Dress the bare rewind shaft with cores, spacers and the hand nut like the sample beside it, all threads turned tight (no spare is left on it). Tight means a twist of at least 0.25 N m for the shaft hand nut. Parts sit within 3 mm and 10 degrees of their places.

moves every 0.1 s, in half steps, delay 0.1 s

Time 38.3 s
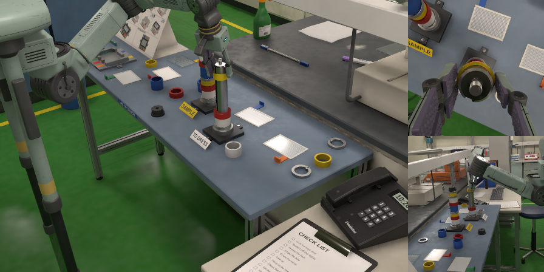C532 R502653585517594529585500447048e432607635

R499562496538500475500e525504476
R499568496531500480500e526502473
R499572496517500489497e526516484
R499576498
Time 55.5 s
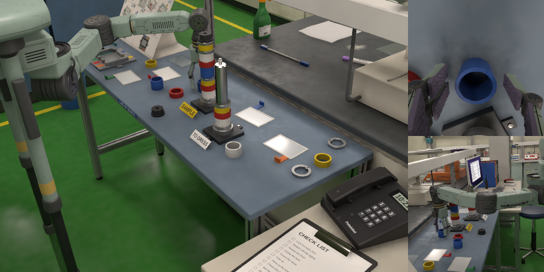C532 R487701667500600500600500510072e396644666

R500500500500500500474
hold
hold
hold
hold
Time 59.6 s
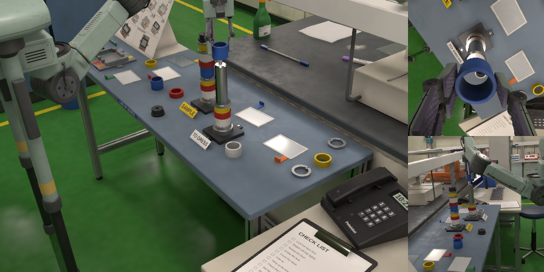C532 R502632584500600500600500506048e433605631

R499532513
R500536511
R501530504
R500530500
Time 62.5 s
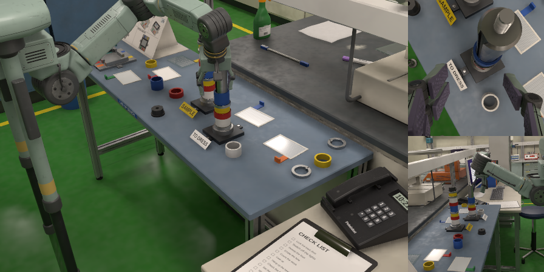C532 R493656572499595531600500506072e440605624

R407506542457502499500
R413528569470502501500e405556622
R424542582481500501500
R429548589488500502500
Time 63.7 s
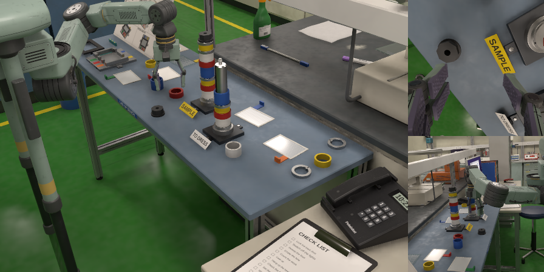C532 R459680628500600499600500504072e378635666

R505546614
R505544609
R505540603
R502530578
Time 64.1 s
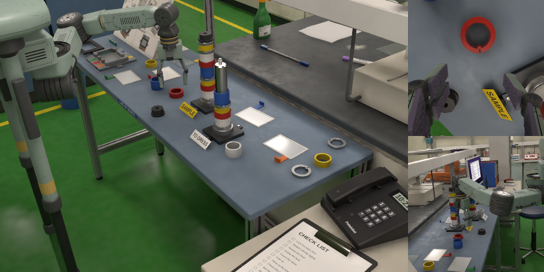C532 R460689649500600499600500504072e372641667

R502520551
R501510525503502501500
R501504508
R503500501502500499500
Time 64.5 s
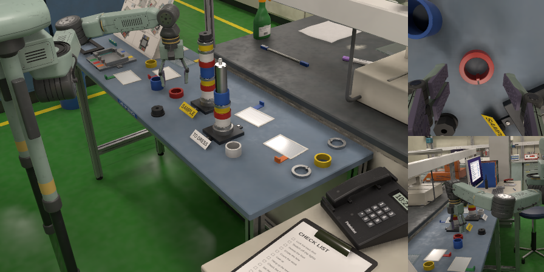C532 R460693659500600499600501503072e371643667

R502500499
R500504500
R500522500
R502542499
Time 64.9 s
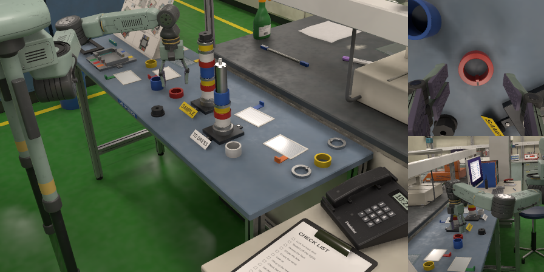C532 R460695659500600500600500504072e370644667

R502546499
R500536500
R500520500
R500506500
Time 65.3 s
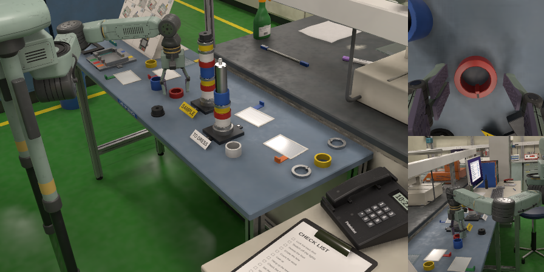C532 R460702659500600500600500504072e370648667

hold
R500498500500500500481
hold
R500500500
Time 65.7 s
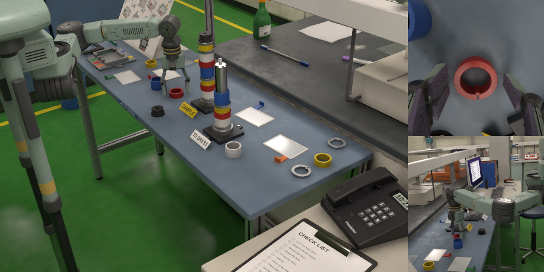C532 R460702659500600500600500504070e370648667

hold
hold
hold
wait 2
R499478498
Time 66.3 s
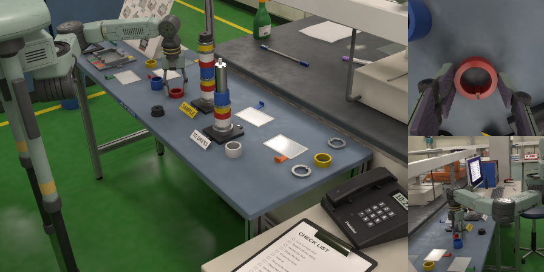C532 R460702659500600500600500504055e370648667

R500454494500502500500
R500432472502510499500
R499424447500518500500
R501422429500524500500e514438492
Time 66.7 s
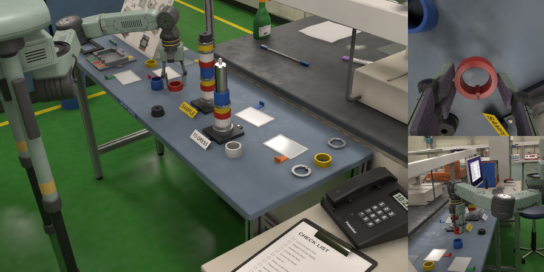C532 R460692654500600500600500499055e371643667

R507420422500532500500e524428489
R517416421500538500500e541440489
R526414422498544501500
R532418426499546503500
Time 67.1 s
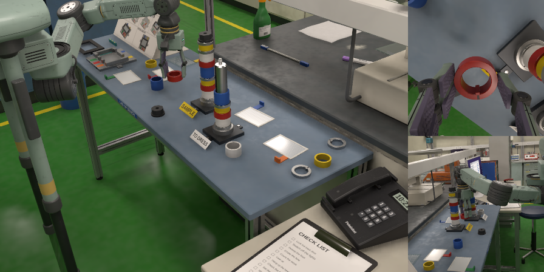C532 R463674638501600501597499474055e376630665

R535418429499548503500
R538416430500548500500
R538416432500548500500
R539416429500548500500
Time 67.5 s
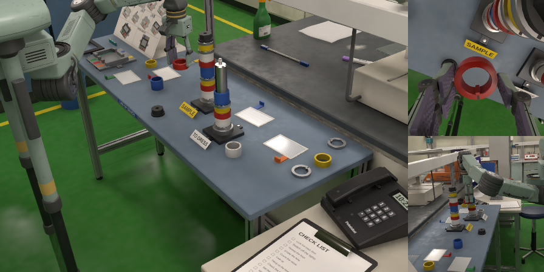C532 R471655623500600501581500441055e391622662

R541420429500548500500
R548426424500544500500
R554442424500538500500
R566458421499530498500
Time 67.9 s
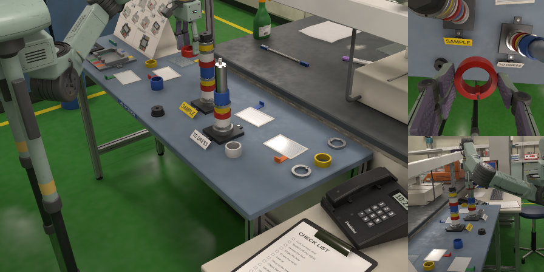C532 R480639607500600501557501418055e409614654

R575472420499524498500
R571486428500516500500
R561496440500508500500
R543500460499504498500
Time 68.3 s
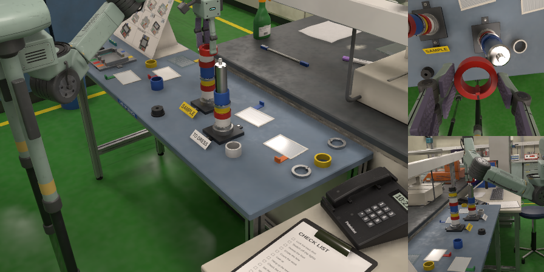C532 R495633591499600501543501410055e427609640

R528500477
R515500488
R510502492499500498500
hold
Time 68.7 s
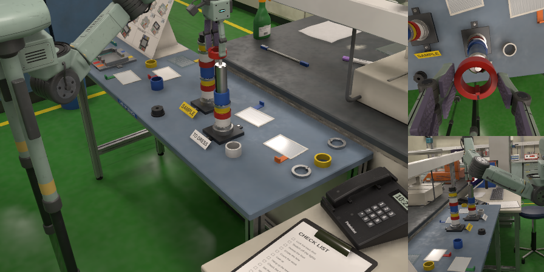C532 R501633586500600500541500409055e434609634

R502500499
hold
hold
R503516503
R508532503
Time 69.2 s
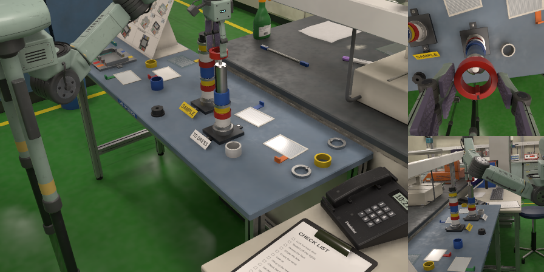C532 R501634585500600500541500409055e434609634

R506536504
R503530501
R500526500e497506508
R500532500
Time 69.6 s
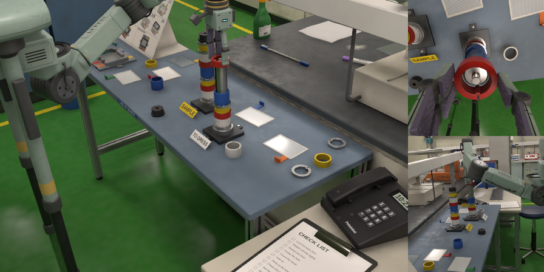C532 R502642586500600500541500409055e434612637

R500548500
R501562502
R500570500
R500568500
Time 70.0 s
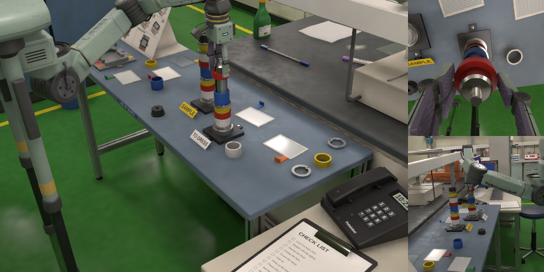C532 R502652586500600500541500409055e434616639

R500548500
R500530500500500500517
R500514500
hold
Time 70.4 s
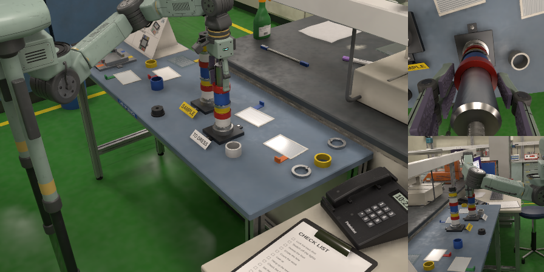C532 R502662586500600500541500409060e434622642

hold
hold
R500500500
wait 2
R483498494500498500500
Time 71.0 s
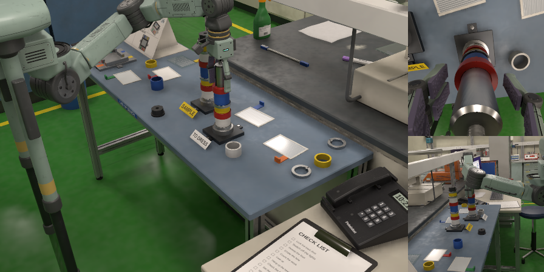C532 R502662586500600500541500409072e434622642

R462494484500496500500
R444490476500494500500
R434490472500494500500
R444492476500496500500
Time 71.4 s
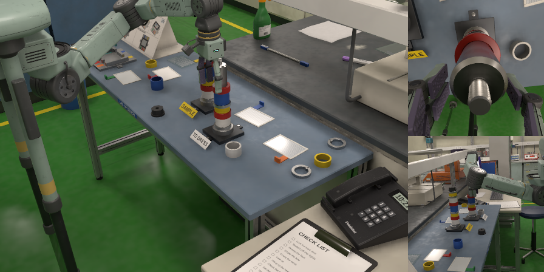C532 R491660581501600500545500410072e429620645

R462494484501496502500
R480498493
R492500497
hold
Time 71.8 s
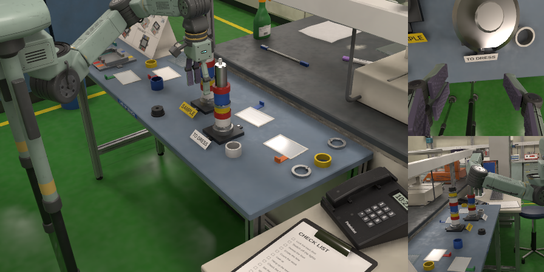C532 R486660579500600501546500411072e428619645

hold
hold
B499498500
B499495500
B500491500
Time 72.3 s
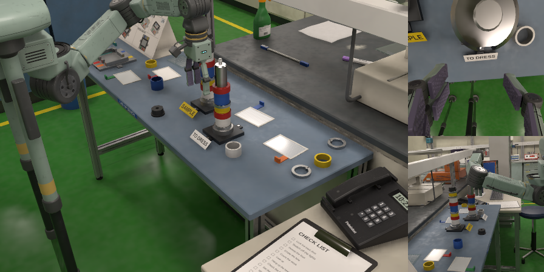C532 R486660579500600500546500411072e428619645

B500487500
B500483500
B500479500
B500476500
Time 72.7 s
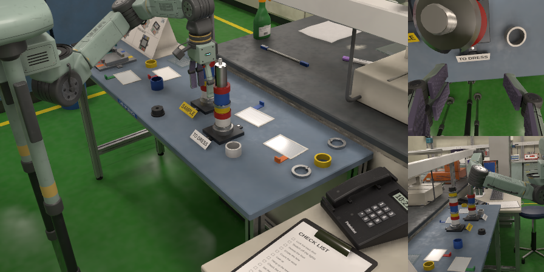C532 R489660574500600500546500411072e431619641

B500473500
B499470500
B499467500
B499465500
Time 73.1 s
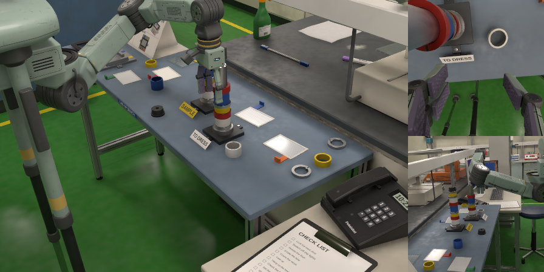C532 R497660562500600500546500411072e439619628

B500463500
B500461500
B500459500
B499458500
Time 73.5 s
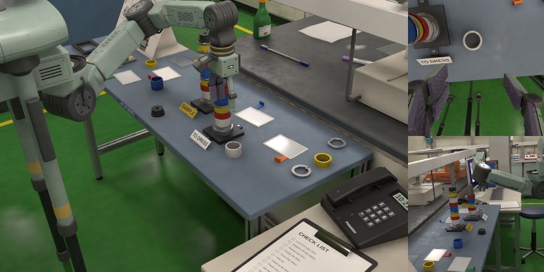C532 R505660549500600500546500411072e445619617

B499457500
B499455500
B500456500
B500456500
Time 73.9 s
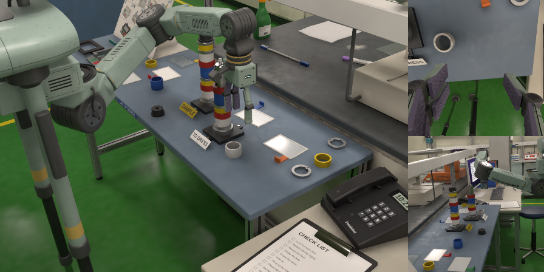C532 R515660533500600501546501411072e455619601

B499455500
B499456500
B499457500
B500459500
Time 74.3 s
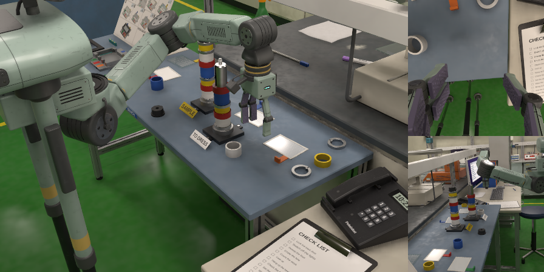C532 R525660517500600501546501411072e466619585

B500460500
B500461500
B499464500
B499466500
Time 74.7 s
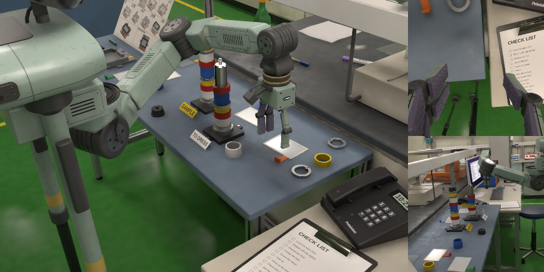C532 R534660503500600501546501411072e475619570

B499469500
B500472500
B500475500
B500478500
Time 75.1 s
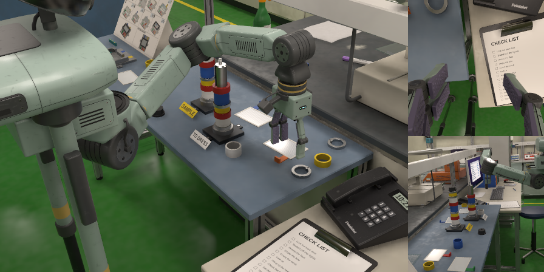C532 R541660491500600501546501411072e482619559

B500481500
B500485500
B500489500
B500493500
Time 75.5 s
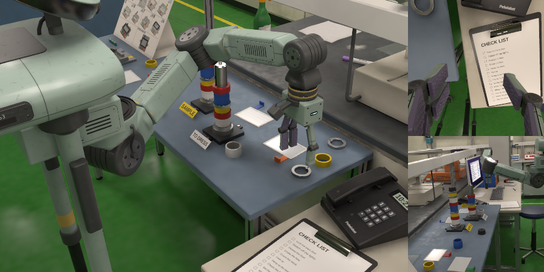C532 R545660485500600501546501411072e487619552

hold
hold
hold
hold
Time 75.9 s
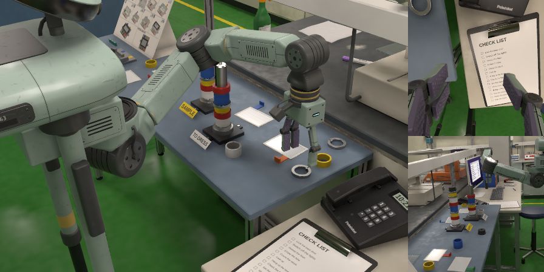C532 R546660484500600501546501411072e488619550

hold
R492508518500498500500
R483518539500494500500
R470528567498492501500
R458534587498490501500
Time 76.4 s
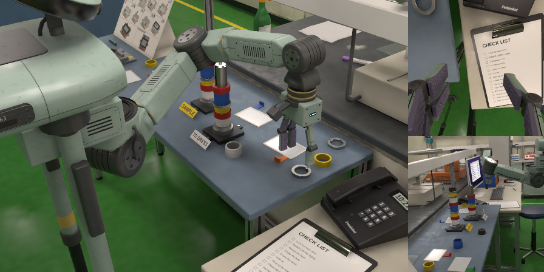C532 R544662488500600501548500412072e485620553

R452538598500490500500
R452540598500490500500
R450542600500488500500e393508539
R450542598501490502500e391496529
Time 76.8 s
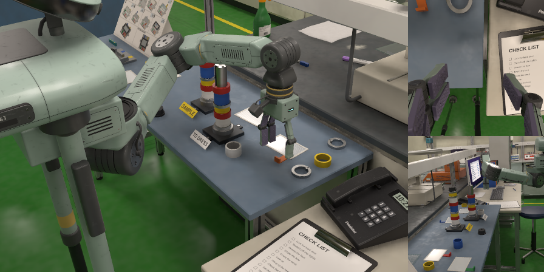C532 R534670508500600499554499416072e466628565

R449542601503490501500e396514525
R450542600502492499500e403532520
R450542600500492500500
R450542600501492502500
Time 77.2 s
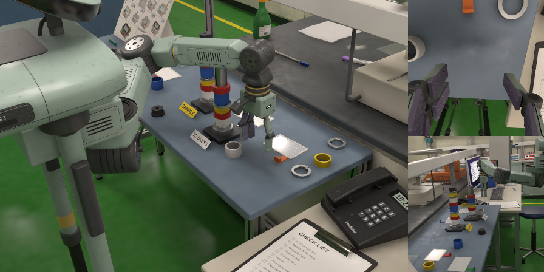C532 R523679529501600500560499420072e443631570

R451540596501492502500
R453538591503492501500
R466528569
R478520545502498499500
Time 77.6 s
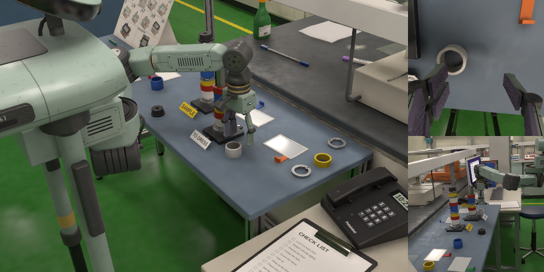C532 R513688550500600499565499424072e425639571

R489510521500498500500
hold
hold
hold
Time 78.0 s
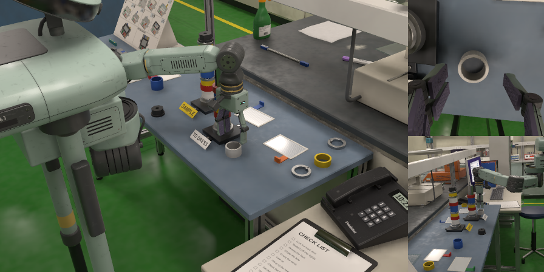C532 R509690556500600499566499425072e421641570

R500500500
hold
R501502502
hold
hold
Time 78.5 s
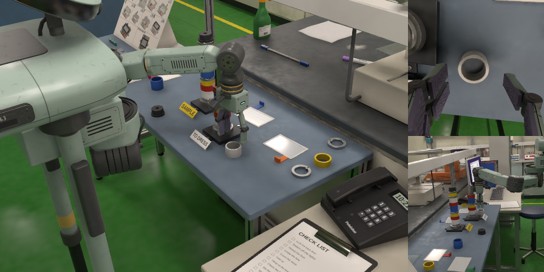C532 R510691556500600500566500425072e421641571

hold
R498514501
R497528503
R499540503
R499542503
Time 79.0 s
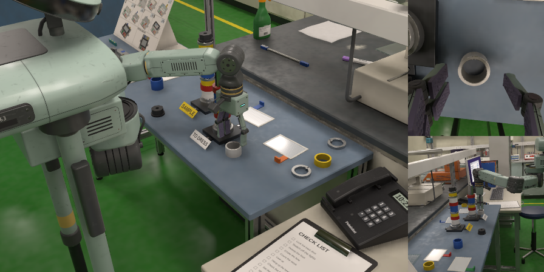C532 R509693556500600500566500425072e420643571

R500534500
R500522500
R500512500
hold
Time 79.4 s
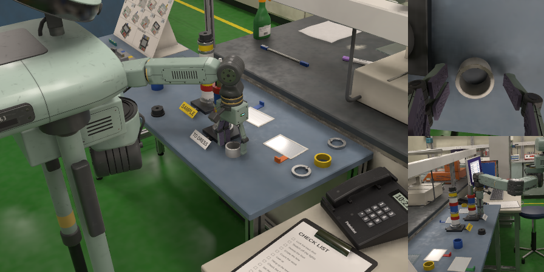C532 R509701556500600500566500425072e420646571

hold
R500498500500500500474
hold
hold
